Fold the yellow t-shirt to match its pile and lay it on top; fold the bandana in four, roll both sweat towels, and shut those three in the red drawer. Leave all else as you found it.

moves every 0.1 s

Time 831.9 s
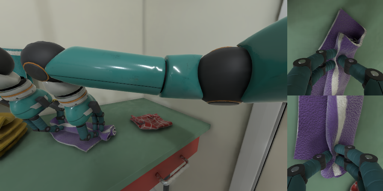C515 R462551325503589546506454589002t500487645i512507647m488505647e535504293 L425548327503589545506455589001t500513646i512495647m488494647e385476240 E486514

R500500500494500500500t500504497i500498497m500499497 L500500501495500501500t500496497i500501498m500502497
R500500501490500500500t500494499i500510499m500511499 L500500501491500501500t500506499i500488500m500489499
R500501501489500501500t500488500i500517499m500517499 L500501501489500501500t500513500i500483500m500483500
R500501501489500501500t500487501i500517500m500519501 L500501501488500501500t500514501i500482500m500482500
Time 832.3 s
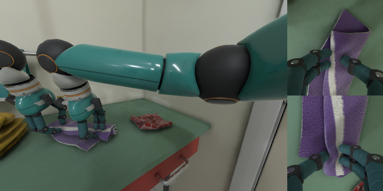C515 R462551324502595532506467594021t500479645i512518646m488517646e534503293 L424548327502595532506467594022t500521645i512483647m488482647e388476244 E486514

R500500501489500501500t500492501i500512500m500516501 L501499501489500501500t500508501m500489500
R500498501489499501500i500505500m500512500 L500499501490500501500i500495500
R500499500490499501500m500505500 L500500500489500501500m500499500
R500499501490500501500m500499500 L501499500490500501500
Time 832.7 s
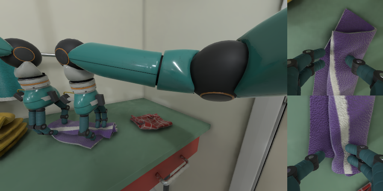C515 R462551324501599517506483598037t500474646i512526646m488529646e533502293 L425548327501599517506483598034t500526646i512475646m488475646e393475250 E486514

R500497501491500500500m500496500 L500497501491500501500
R500493501493500500500m500496500 L500494501493500500500
R500488501496500500500m500496500 L501488501496500500500
R500485502m500498500 L500485502
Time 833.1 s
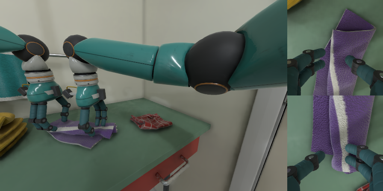C515 R462547325501600508506492599035t500474646i512526646m488525646e531499293 L425544327501600508506492599034t500526646i512475646m488475646e397474254 E486514

R500484503499500500500 L500484502499500500500
R501485503m500501500 L500485503499500500500
R501489506 L501488506
R501492509 L501493509
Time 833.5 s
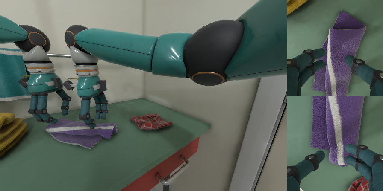C515 R463541327501600507506493600035t500474646i512526646m488525646e530495294 L425538329501600507506493600034t500526646i512475646m488475646e399472255 E486514

R500494510 L501495510
R500495510 L501495510
R501498511 L501498511
R501500511 L500501510
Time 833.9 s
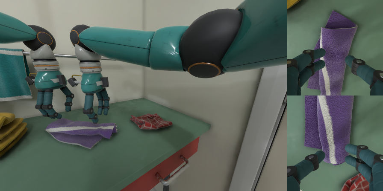C515 R463540332501600507506493600035t500474646i512526646m488525646e529492294 L425537334501600507507493600034t500526646i512475646m488475646e403472258 E486514

L500502506
R500501501
hold
hold
hold
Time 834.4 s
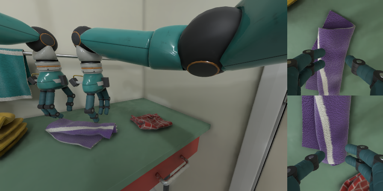C515 R463540332501600507506493600035t500474646i512526646m488525646e528491294 L425537335500600507506493600034t500526646i512475646m488475646e404472259 E486514

hold
hold
R499499501
hold
hold
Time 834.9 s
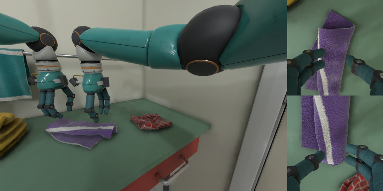C515 R463540333501600507506493600035t500474646i512526646m488525646e528491294 L425537335500600507506493600034t500526646i512475646m488475646e404472259 E486514

hold
R500501498499500500500t500495500i500505500m500505500 L500501500499500500500t500505500i500495500m500495500
Rt500486500i500513500m500514500 Lt500513500i500486500m500487500
R500501499t500479500i500521500m500521500 L500501500499500500500t500521500i500479500m500479500
Rt500481500i500520500m500520500 Lt500522500i500478500m500478500
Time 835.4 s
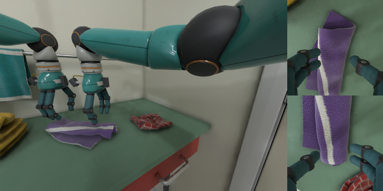C515 R463540332501600506506494600059t500461646i512537647m488537647e528491294 L425537335501600506507494600058t500539646i512463647m488463647e405473260 E486514

R500501500499500500500i500513500 L500500500499500500500
Rm500506500 L500501500
R500501500499500500500
L500501501499500500500
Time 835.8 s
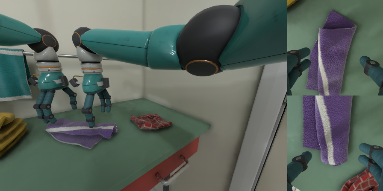C515 R463540332501600505506495600083t500450646i512550647m488550647e527491294 L425538335501600505507495600087t500553646i512449647m488448647e405473260 E486514

R500501500499500500500 Le504497502
L500501500
L500501500499500500500
R500501500499500500500
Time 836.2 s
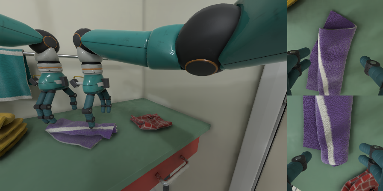C515 R463541332501600504506496600083t500449646i512550647m488550647e527491293 L425538335501600504506496600088t500553646i512449647m488448647e407473261 E486514

R500503501 L501502500
R500504501 L500503500
R500504500499500501500 L500505500499500501500
R500504500 L500505500
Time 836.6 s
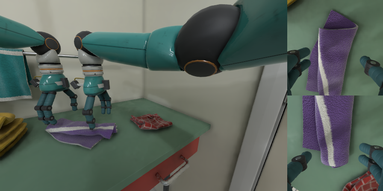C515 R463542332500600503506497600084t500449646i512550647m488550647e527492293 L425539335500600503506497600088t500553646i512449647m488448647e407473261 E486514

R500505500 L500505500499500500500
R500506500 L500505500
R500507500499500500500 L500507500499500500500
R500509500498500500500 L500509500
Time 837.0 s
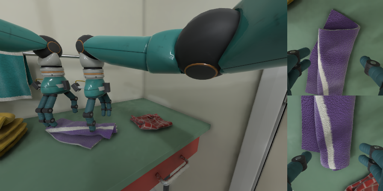C515 R463545332500600502506498600084t500449646i512550647m488550647e526493293 L425542335500600502506498600088t500553646i512449647m488448647e408475262 E486514

R500510500 L500511500499500500500
R500510500499500500500 L500510500499500500500
R500509500 L500509500
R499509500 L500509500
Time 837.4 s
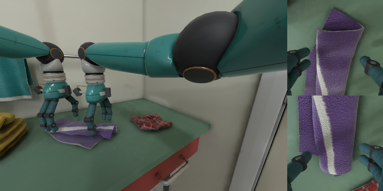C515 R463549332500600500506500600084t500449646i512550647m488550647e525494292 L425546335500600500506500600088t500553646i512449647m488448647e409477263 E486514

R500509500 L500509500
R500508500 L500508500
L500504500
R500501500 L500501500
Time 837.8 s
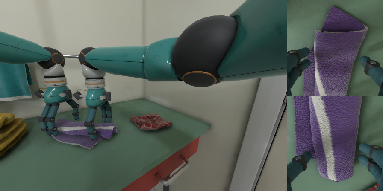C515 R463552332500600500506500600084t500449646i512550647m488550647e525495291 L425549335500600500507500600088t500553646i512449647m488448647e410479263 E486514

hold
hold
Rt500509500i500492500m500492500 Lt500490500i500508500m500509500
Rt500513500i500488500m500489500 Lt500486500i500512500m500512500
Ri500488500m500489500 Li500512500m500512500
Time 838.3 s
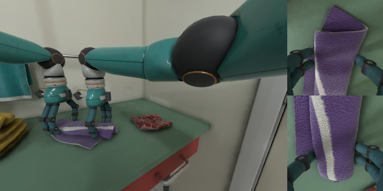C515 R463552332500600500506500600066t500459646i512541647m488542647e525495291 L425549335500600500507500600069t500543646i512457647m488457647e410479263 E486514

Ri500489500m500489500 Li500511500m500511500
Rt500503500i500495500m500495500 Li500505500m500505500
Rt500504500i500496500m500495500 Lt500497500i500505500m500505500
Lt500495500
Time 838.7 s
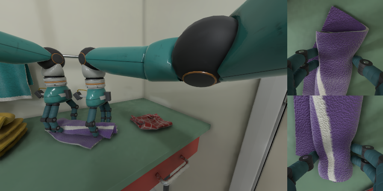C515 R463552332500600500506500600054t500464646i512534647m488535647e525495291 L425549335500600500507500600057t500539646i512465647m488465647e410479263 E486514

Rt500508499i500494499m500494499 Lt500497500
Rt500511497i500491498m500491498 Lt500493499i500506499m500506499
Rt500508498i500492499m500493499 Lt500490498i500509499m500509499
Rt500504500 Lt500493498i500507499m500507499
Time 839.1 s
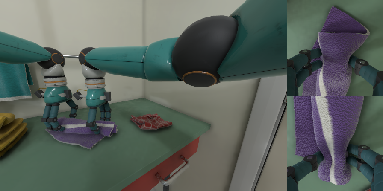C515 R463552332500600500506500600036t500474644i512526645m488527646e525495291 L425549335500600500506500600041t500530645i512471646m488471646e410479263 E486514

Lt500496500
Rt500500501 Li500503500m500503500
Ri500499501 Lt500500501i500501501m500501501
Rm500499501 Li500501501m500501501
Rt500499501 Lm500501500
R500499500 L500499500i500501500
hold
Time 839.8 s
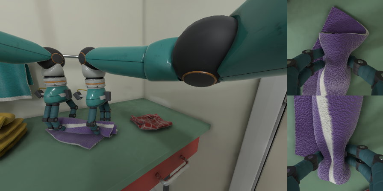C515 R463552332500600500506500600036t500473646i512525647m488526647e525495291 L425549335500600500507500600037t500529645i512474647m488474646e410479263 E486514

R500499500t500501500 L500498500m500501500
R500499500
hold
R500499500i500499500m500499500 L500499500
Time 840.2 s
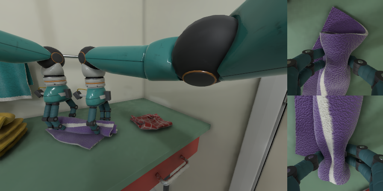C515 R463551332500600500506500600035t500473646i512525647m488526647e525495291 L425549335500600500506500600037t500529645i512475647m488475646e410479263 E486514

R500499500
R500498500 L500498500
hold
hold
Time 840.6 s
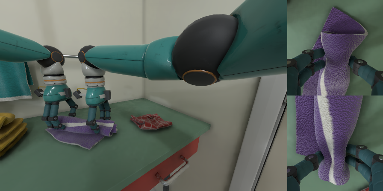C515 R463551332500600500506500600034t500473646i512524647m488525647e525495291 L425548335500600500506500600037t500529645i512475647m488475646e410479263 E486514

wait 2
Rt500504499i500497499m500497499 Lt500497500i500503500m500502500
Rt500506499i500496499m500496499 Lt500494499i500505499m500505499
Ri500496499m500496499 Lt500491498i500507498m500507499
hold
Ri500498500m500498500 Lt500497500i500503500
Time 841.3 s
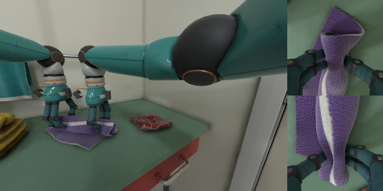C515 R463551332500600500506500600026t500478645i512521646m488521646e525495291 L425548335500600500506500600023t500521644i512480645m488480645e410479263 E486514

Rt500501500 Lt500500501
R500497500t500499500 L500497500t500501501i500500501m500500501
R500491499501500500500e504496504 L500491499501500500500
R500487498503500500500m500500501e506495506 L500486499502500500500
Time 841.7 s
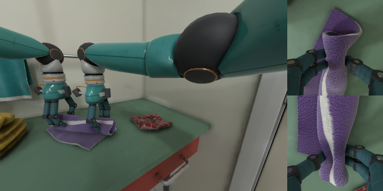C515 R463548332500600501506499600026t500477645i512520646m488521646e526494292 L425545335500600501506499600024t500522645i512481646m488481646e409477262 E486514

R500486498i500500501e505496504 L500485498502500500500
R500485497503500500500e504496503 L499485497503500500500t500501500
R500485496504500499500e506497504 L499486496504500499500
R500485496504500499500 L499484497505500499500t500504501i500495501m500495501
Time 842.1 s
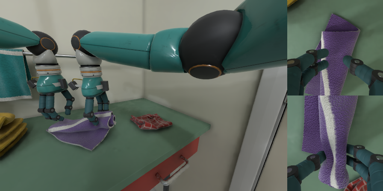C515 R463542330501600507506493600027t500477645i512521647m488521647e528492294 L425539333500600507506493600024t500523645i512481646m488481646e404473259 E486514

R500486495504500500500 L500485496504500499500i500494500m500494500e488488491
R500487497504500500500 L500486497503500500500i500495500
R500494498
L500501500500500500500t500501500
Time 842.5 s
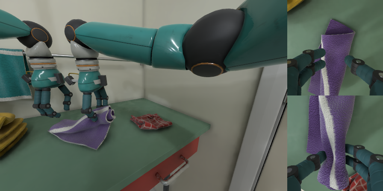C514 R463538330501599511506489599027t500477645i512521647m488521647e530491295 L425535332500599510506490599033t500525646i512475646m488475646e400470256 E486514

hold
hold
hold
hold
L501499500
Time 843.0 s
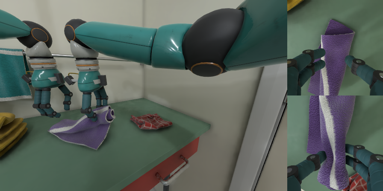C515 R463538329501599511506489599027t500477645i512521647m488521647e530491295 L425535332500599510506490599034t500526646i512475646m488475646e401470256 E486514

R500500500
hold
hold
R501504501499500500500 L499504495
R501509502 L499509491
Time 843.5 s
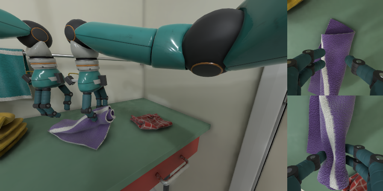C515 R463538330501599510506490599027t500477645i512521647m488521647e530492295 L425535332500599510506490599034t500526646i512475646m488475646e400470256 E486514

R500512502498500500500 L499512490
R499512502498500500500 L499513492
R500512503498500501500 L499514494
R500512503498500501500 L500514497
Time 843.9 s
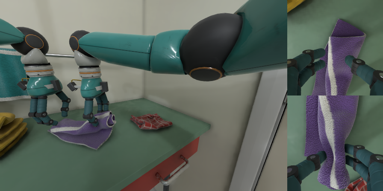C515 R463544330500600507506493600027t500477645i512521647m488521647e529494294 L425541328500599510506490599034t500526646i512475646m488475646e397472254 E486514

R501512503 L500515499
R500512502499500500500 L500515499
R500512502498500500500 L500515499
R500510502498500500500 L500514500
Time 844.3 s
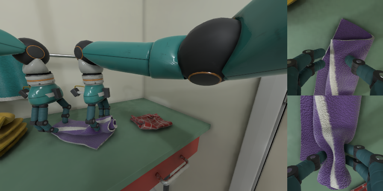C515 R463549331500600505506495600027t500477645i512521647m488521647e528495293 L425548328500599510507490599034t500526646i512475646m488475646e397476254 E486514

R500507502 L500509500
hold
hold
hold
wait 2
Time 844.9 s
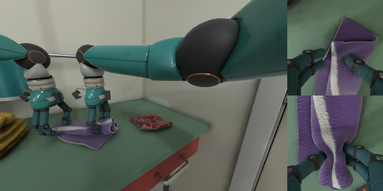C515 R463551332500600504506496600027t500477645i512521647m488521647e527495292 L425550328500599510506490599034t500526646i512475646m488475646e397477254 E486514

L500500501t500495500i500504500m500505500
L500500503
L500500503501500500500t500495500i500504500
L500500503502500500500t500495500i500504500m500505500
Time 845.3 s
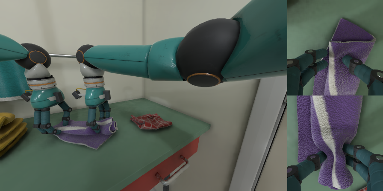C515 R463551332500600504506496600027t500477645i512521647m488521647e527495292 L425550329500599511506489599025t500521646i512479646m488480646e398477254 E486514

L500500503t500495500i500504500
L500501502501500500500t500495500i500504500m500505500
L500501502501500500500t500495500i500504500m500505500
L500500502501500499500t500495500i500504500m500505500
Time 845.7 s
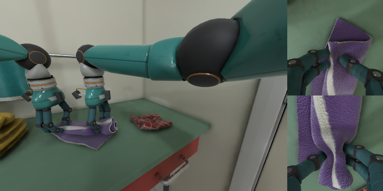C515 R463551332500600504506496600027t500477645i512521647m488521647e527495292 L425550330501599513506487599014t500516646i512484646m488485647e398477254 E486514

L500500503501500499500t500494500i500504500m500505500
L500500503501500500500t500494500i500504500m500505500
L501501501502500500500t500494499i500505500m500505500
L500501500t500493499i500505500m500506499
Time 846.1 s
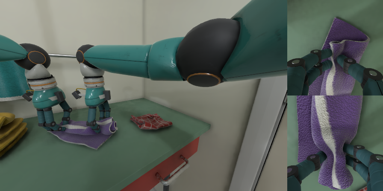C515 R463551332500600504506496600027t500477645i512521647m488521647e527495292 L425550331501599516506484599006t500512646i512488647m488488648e397477254 E486514

L499501500501500500500t500493499i500505500m500507499
L500500500t500498499i500505500m500507499
L500501499501500500500i500506500m500505499
Li500507499m500502498
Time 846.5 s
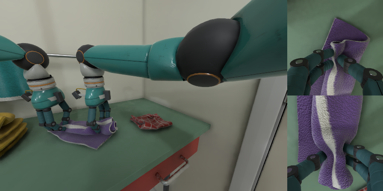C515 R463551332500600504506496600027t500477645i512521647m488521647e527495292 L425550330501599517506483598005t500513647i512491648m488490648e397477253 E486514

Li500507499
Li500508499
Li500508499
Lt500492497i500505497m500505498
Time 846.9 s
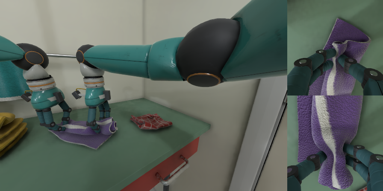C515 R463551332500600504506496600027t500477645i512521647m488521647e527495292 L425550330501599517506483598004t500514647i512494648m488490647e396477253 E486514

Lt500488495i500508495m500508497
Lt500485493i500510494m500510496
hold
Lt500486494
hold
R502499499500497500500 L503499495500497500500
